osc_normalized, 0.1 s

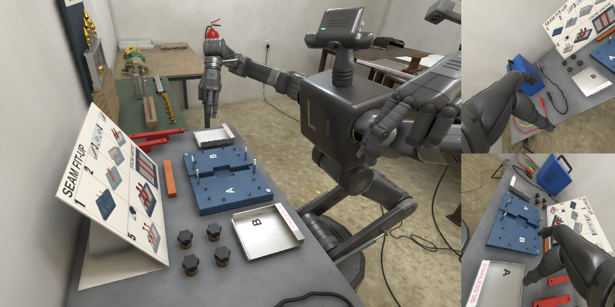R 452 -193 975, 9 2 -100, 34 94 5, 96, tips 15 -12 123, 23 106 124, 6 106 125, -10 40 66, -21 39 60. L 337 436 1160, 0 0 -100, -100 0 0, 96, tips 15 12 123, 23 -106 124, 6 -106 125, -10 -40 66, -22 -39 60. Base. Camera 677 658 1353, -28 -79 -55, -95 32 2

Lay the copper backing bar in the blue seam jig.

[-0.031, -0.012, -0.003, -0.015, 0.047, 0.003, -1.00, 0.000, 0.000, 0.000, 0.000, 0.000, 0.000, 0.000, 0.000, 0.000, 0.000, 0.000, 0.000, 0.000, 0.000, 0.000, 0.000, 0.000, 0.000, 0.000, 0.000, 0.000, -1.00, 0.000, 0.000, 0.000, 0.000, 0.000, 0.000, 0.000, 0.000, 0.000, 0.000, 0.000, 0.000, 0.000, 0.000, 0.000, 0.000, 0.000, 0.000]
